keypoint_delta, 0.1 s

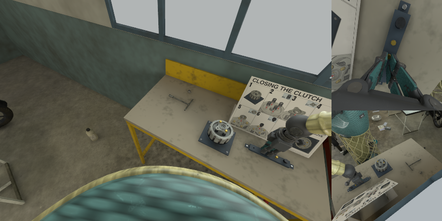R 521 691 299, 0 100 0, -51 0 -86, 9. Base. Camera 728, 0 77 63, 100 0 0

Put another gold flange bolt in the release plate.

R500495500497499496502500504 B500500500
